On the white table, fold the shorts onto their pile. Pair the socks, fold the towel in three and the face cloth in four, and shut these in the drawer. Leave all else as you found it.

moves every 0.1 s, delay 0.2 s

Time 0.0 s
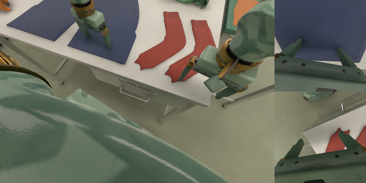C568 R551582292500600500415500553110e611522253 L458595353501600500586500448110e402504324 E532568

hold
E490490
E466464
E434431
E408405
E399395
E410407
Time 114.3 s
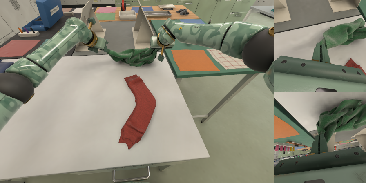C550 R529582407494572569400500492003e573530310 L456583403527574561592500460003e415556304 E500550

R499477498501497500500 L494476497
R499477499501497501500 L494477497501499499500
R499476499501497501500 L493477497
R499477498501497500500 L492477497501499500500
R499477498501497500500 L492476497501499500500
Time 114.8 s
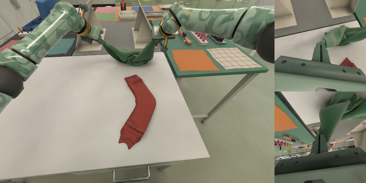C550 R529570406490571570401500486003e576524309 L453570402526573563592500462003e411551304 E500550

R498476499501497500500 L492477497501499500500
R498476499501497500500 L492477497
R498477499 L492476496501499500500
R499476499501498500500 L491476496501498500500
R498476498501497500500 L491476497
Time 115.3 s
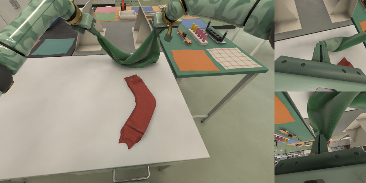C550 R528557406486569571402500480003e576518307 L448557401525572564593500463003e408544303 E500550

R499476499501497500500 L491477497501499499500
R499477499501497500500 L492478497
R499486499 L494486497
R499494499
R500499500
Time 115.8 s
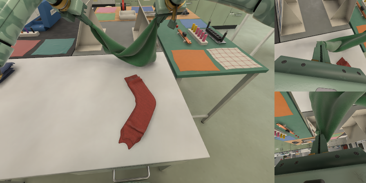C550 R527544405482568571403501475003e576513306 L444545399525571566594500465003e407539303 E500550

hold
hold
hold
hold
R501499499
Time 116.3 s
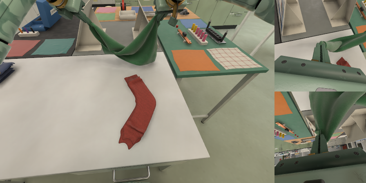C550 R527544405482568571403501475003e576513306 L443544399525571566594500465003e407539303 E500550

hold
hold
hold
hold
E500495
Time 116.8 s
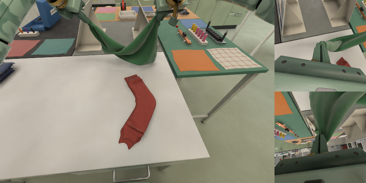C550 R527544405482568571403501475003e576513306 L443545399525571566594500465003e407539303 E500550

E500474
E500447
E500427
E500429
E500451
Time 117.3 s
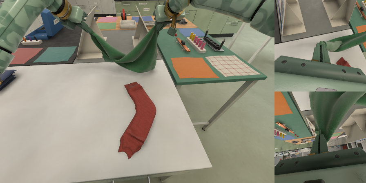C545 R527545404482568571403501475003e576515304 L444546398525571566594500465003e407540302 E500545

hold
hold
hold
hold
hold
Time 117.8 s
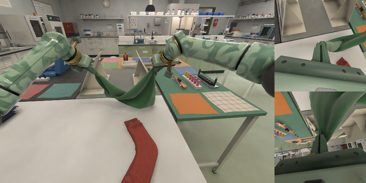C530 R528550402483568571403501476003e576519302 L444550395525571566594500465003e407545299 E500530

hold
R499492497501500501500 L493492497501501500500
R497486494 L485485494501502500500
R496483493501499500500 L481481492501503499500
R496483494502499500500 L481482493501503499500
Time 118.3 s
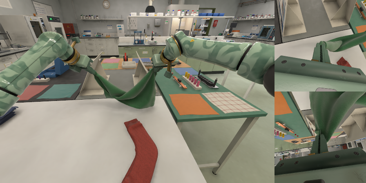C530 R527548401482568571403500476003e576518301 L442548395526571566593500464003e406544299 E500530

R497483494 L482483494502502499500
R497484494501500501500 L483483493502502500500
R497483494501500501500 L482483492501503500500
R497483494502500500500 L482483493501503499500
R497484494502500500500 L482482493501503499500
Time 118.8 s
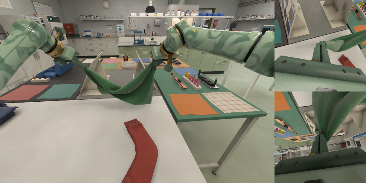C530 R525538398481566573403500475003e577513299 L431538391531568566591500458003e400540295 E500530

R497484494 L482483493501503500500
R497483494501500501500 L482483493502503500500
R497483494502500501500 L482482493502502499500
R497484494 L482483493501502499500
R497484494501500500500 L482483493501503499500
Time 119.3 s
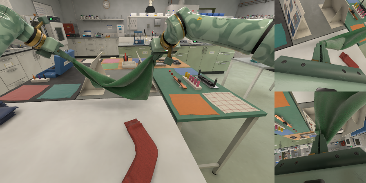C530 R523530395481563575403500475003e578509297 L421529387535566566588500453003e397536293 E500530

R497483494502500500500 L483483493501503500500
R497484494 L483484493502503500500
R498490496 L490490495
L497496498
L500499500
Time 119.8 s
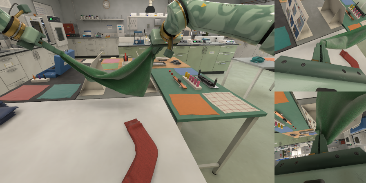C530 R522522392481562576403500475003e577505296 L412521384539564566586500449003e396531292 E500530

hold
hold
hold
hold
hold
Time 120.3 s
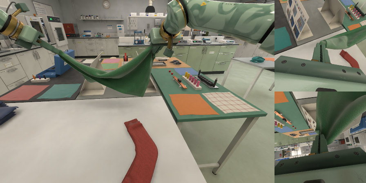C530 R522522392481562576403500475003e577505296 L412521384539564566586500449003e396531292 E500530

hold
hold
hold
hold
hold
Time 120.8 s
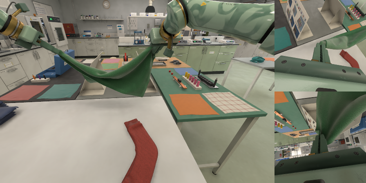C530 R522522392481562576403500475003e577505296 L412521384539564566586500449003e396531292 E500530

hold
hold
hold
hold
hold
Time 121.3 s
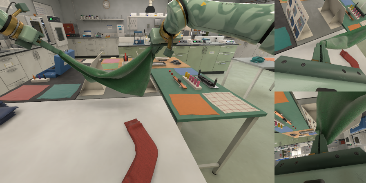C530 R522522392481562576403500475003e577505296 L412521384539564566586500449003e396531292 E500530

hold
B500504500
B500511501
B499519502
B499526503
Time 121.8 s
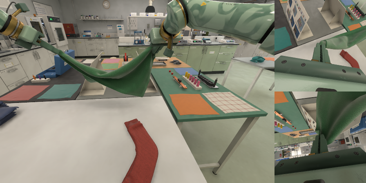C530 R522522392481562576403500475003e576505296 L412521384539564566586500449003e395531292 E500530

B499533503
B498539503
B498544504
B498549505
B498554505
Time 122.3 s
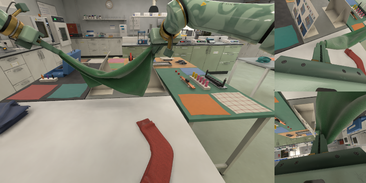C530 R522522392481562576403500475003e579505295 L412521384539564566586500449003e398531292 E500530

B497557505
B497558506
B498558506
B498558505
R501499500 B498558505
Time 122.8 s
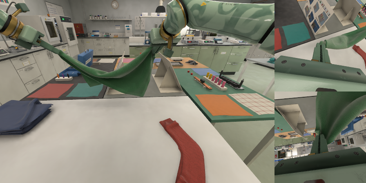C530 R522522392481562576403500475003e577505296 L412521384539564566586500449003e396531292 E500530

B497556505
B497552505
B498548505
B499543504
B499537504
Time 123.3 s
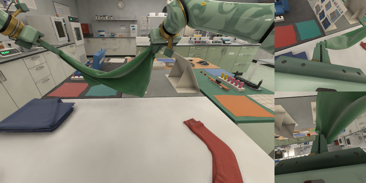C530 R522522392481562576403500475003e577505296 L412521384539564566586500449003e396531292 E500530

B499531503
B499524502
B499516501
B499508501
hold
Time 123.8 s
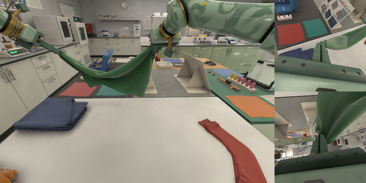C530 R522522392481562576403501475003e577505296 L412521384539564566586500449003e396531292 E500530

hold
hold
hold
hold
hold
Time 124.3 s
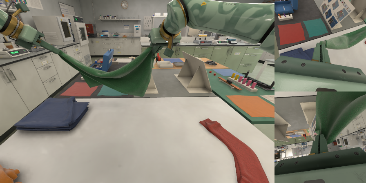C530 R522522392481562576403500475003e577505296 L412521384539564566586500449003e396531292 E500530

hold
hold
hold
hold
hold
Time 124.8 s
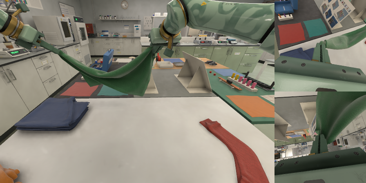C530 R522522392481562576403500475003e577505296 L412521384539564566586500449003e396531292 E500530

hold
hold
hold
hold
hold
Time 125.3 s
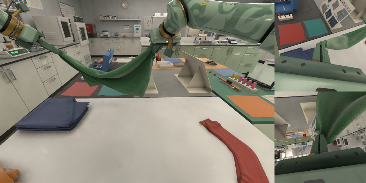C530 R522522392481562576403500475003e577505296 L412521384539564566586500449003e396531292 E500530

hold
hold
hold
Le503503503
Le508507507
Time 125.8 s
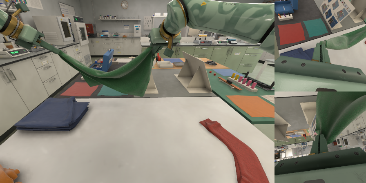C530 R522522392481562576403500475003e577505296 L412521384539564566586500449003e396531292 E500530

Le513510510
L501499499e515510511
Le517508512
Le519507512
Le520505511
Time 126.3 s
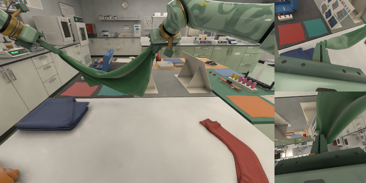C530 R522522392481562576403500475003e577505296 L412521384539564566586500449003e401535295 E500530

Le520503510
Le522500510
Le523500509
Le524496509
L500498499e522494507
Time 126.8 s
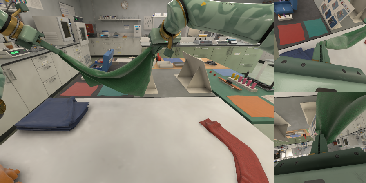C530 R522522392481562576403500475003e577505296 L412521384539564566586500449003e414537302 E500530

Le521492505
Le520490504
Le519490503
Le518490502
Le517488501
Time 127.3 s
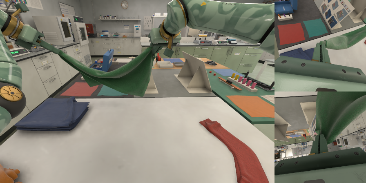C530 R522522392481562576403500475003e577505296 L412521384539564566586500449003e425533305 E500530

Le516486500
Le515486499
L500499499e511488499
Le510486498
Le511484497
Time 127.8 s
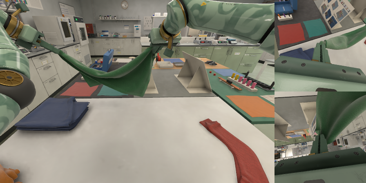C530 R522522392481562576403500475003e577505296 L412521384539564566586500449003e433526305 E500530

Le509486497
L500499498e509486496
R504500492496504501500 L503499492500502501500e510489498
R509501483492510502500 L507499484499506501500e512492497
R511501478490513502500 L509499480499507501500
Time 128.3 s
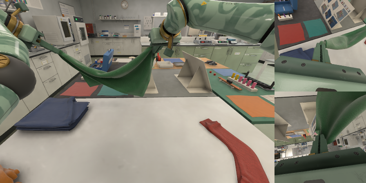C530 R522522392481562576403500476003e577505295 L412521384539564566586500449003e437520303 E500530

R511500478489513502500 L509500479499507501500
R511501478489513502500 L509501479499508501500
R511502478489513502500 L509501479498508501500
R511502477489513503500 L509500479498508501500
R511502476489513503500 L509500478499508501500
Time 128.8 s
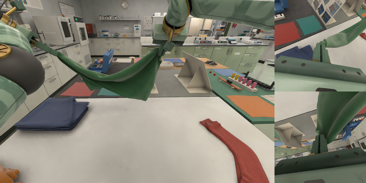C530 R529523380496577564400493503003e576498291 L418522372547566559578501437003e446514301 E500530

R511502477489513502500 L508501478499507501500
R510501477489513502500 L507502479498507501500
R510502476489513502500 L507501479498508501500e507484491
R510502476489514502500 L507501479499508501500e506481490
R510502476489514502500 L507501478499508501500e507483489
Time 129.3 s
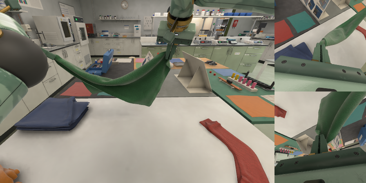C530 R534525368505587549404491526003e576495288 L422523362553568551569501428003e451510299 E500530

R510501476489513502500 L506502478499508501500e506485490
R510502476489513503500 L506503478498508501500e507486489
R509502476489513503500 L506502478498507501500
R509502475489513502500 L505502478499507501500
R509501475489513502500 L504502479499508501500
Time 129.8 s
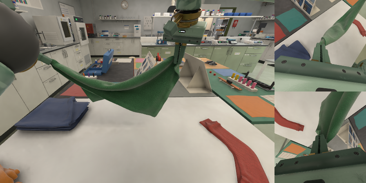C530 R540526354510596525415495553003e577491285 L426525350559570541557500418003e456500292 E500530

R508502476491512505500 L504503478499507501500
R507503476493511508500 L504503478499506501500
R507503476494511510500 L505503478499506501500
R506503476494511511500 L504504478499505502500
R506504477494511511500 L503505478499505502500
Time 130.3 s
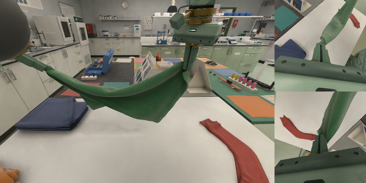C530 R544528341503600508429496571003e586491282 L428527338562571533547500412003e458495287 E500530

R506506477494511510500 L503505478499506501500
R506506476494511510500 L504506478499506501500
R506506476494511511500 L503507478500505501500
R506507477494511511500 L503507478500505501500
R506507477494511511500 L503507478499505501500
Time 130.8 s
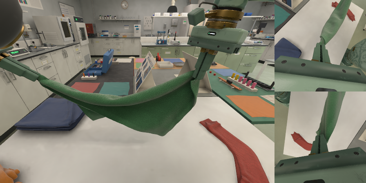C530 R547531329484599499447492584003e602497277 L430530326563573527538501408003e462491283 E500530

R505508476494511510500 L503508478499506502500
R505508477495511510500 L502509478499506502500
R506508477495511511500 L502509478499505501500
R506508477494510511500 L502509478499505501500e503494493
R506509477494510510500 L502509478500506501500e501490489
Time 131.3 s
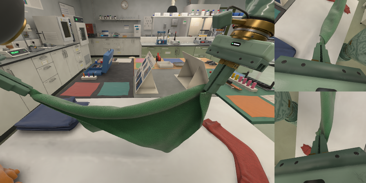C530 R550536318466594495465492593003e615505272 L431535316563575520530501405003e465491281 E500530

R506509477494511510500 L501510477500506502500e501490488
R505509477494511511500 L500510477499505502500e500492490
R505509478495510511500 L501509478499505501500e500493491
R504506485496507507500 L500506485499504501500e500495494
R502502494 L500503494
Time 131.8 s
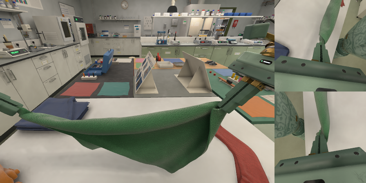C530 R553541304445583495488498599003e631521258 L432541303563576513520500402003e466486275 E500530

R500500499
L499500500
hold
hold
hold
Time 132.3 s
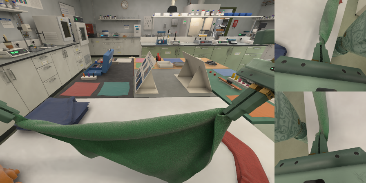C530 R554542303443582494490500599003e632522256 L432542301563577511518500402003e466485275 E500530

E500504
E500522
E500548
E500567
E500566
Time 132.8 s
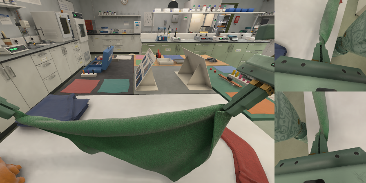C533 R554541303443582494490500599003e632521257 L432541302563577511518500402003e466484275 E500533

E500544
hold
hold
hold
hold
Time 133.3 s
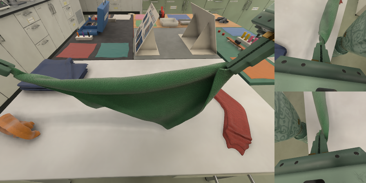C548 R554537306443582494490500599003e632517260 L432537304563577512518500402003e466480278 E500548

hold
hold
hold
hold
hold
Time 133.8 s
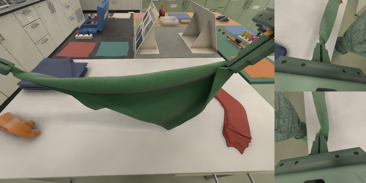C548 R554537306443582494490500599003e632517260 L432537304563577512518500402003e466480278 E500548

hold
hold
hold
hold
hold
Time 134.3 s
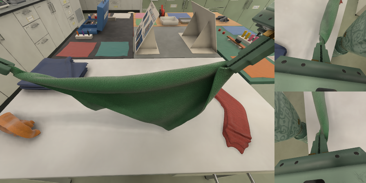C548 R554537306443582494490500599003e632517260 L432537304563577512518500402003e466480278 E500548

hold
hold
hold
hold
hold
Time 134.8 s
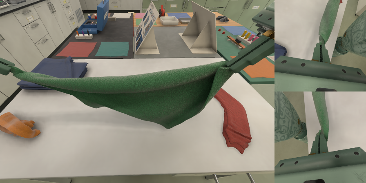C548 R554537306443582494490500599003e632517260 L432537304563577512518500402003e466480278 E500548

hold
hold
hold
hold
hold
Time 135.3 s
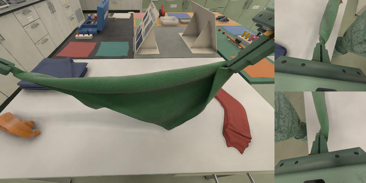C548 R554537306443582494490500599003e632517260 L432537304563577512518500402003e466480278 E500548

hold
hold
hold
hold
hold
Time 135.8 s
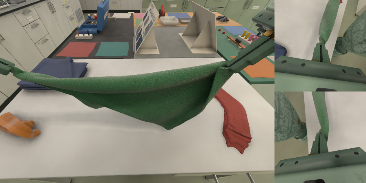C548 R554537306443582494490500599003e632517260 L432537304563577512518500402003e466480278 E500548

hold
hold
hold
hold
hold
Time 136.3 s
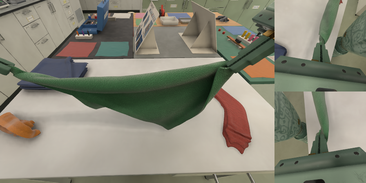C548 R554537306443582494490500599003e632517260 L432537304563577512518500402003e466480278 E500548

hold
R500509505 L500509505e498502504
R500518511 L500518511e496506509
R500522515 L500522515e496510513
R500521515 L499521515
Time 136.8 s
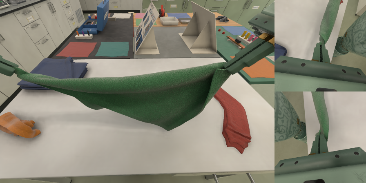C548 R553541309443582494489500599003e632518261 L432541307563577511518499402003e465481280 E500548

R500519515 L499520514501500500500
R500519515 L500519515
R500519516 L500519517
R500519517 L501519517
R499518518 L501518518
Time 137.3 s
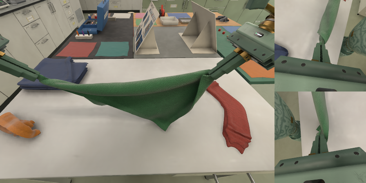C548 R553552317443582494490500599003e630520266 L432552316563577512518500402003e463488288 E500548

R499518518e494500511 L500517518
R499517518 L500518518
R500517519 L501518518
R499517519 L501517519
R499517519 L501518519
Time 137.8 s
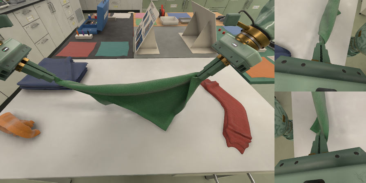C548 R553562328443582494489500599003e627521272 L433562326563576512518500402003e461495294 E500548

R499517519 L500518519
R500517518 L500518519
R500517518 L500518518
R500516518 L500519518
R500516518 L500519518
